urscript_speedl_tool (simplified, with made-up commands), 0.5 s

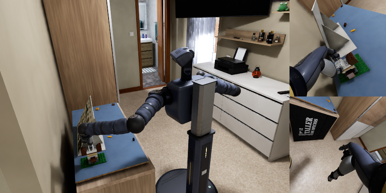R 368 748 1725, 0 100 0, -88 0 48, 72, tips 15 -12 123, 15 106 124, 6 43 75, -10 40 67, -22 39 61. L -384 787 1040, 0 100 0, 33 0 -94, 25, tips 15 -25 124, 24 -66 125, 7 -66 125, -11 -42 56, -22 -42 51. Base. Camera 1681, -2 40 92, 100 5 0

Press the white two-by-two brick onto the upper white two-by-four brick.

right: speedl(in_tool([0.000, 0.000, 0.000, 0.00, 0.00, 0.00]), a=5)
right: rq_move(65)
right: set_thumb([0.000, 0.000, 0.000])
right: set_index([0.000, 0.000, 0.000])
right: set_middle([0.000, 0.000, 0.000])
right: set_ring([0.000, 0.000, 0.000])
right: set_little([0.000, 0.000, 0.000])
left: speedl(in_tool([0.001, 0.000, -0.040, 0.00, 0.00, 0.00]), a=5)
left: rq_move(157)
left: set_thumb([-0.007, 0.077, 0.025])
left: set_index([0.005, -0.047, 0.011])
left: set_middle([0.002, -0.046, 0.014])
left: set_ring([0.000, 0.001, 0.002])
left: set_little([0.000, 0.000, 0.000])
set_base([0.000, 0.000, 0.000])
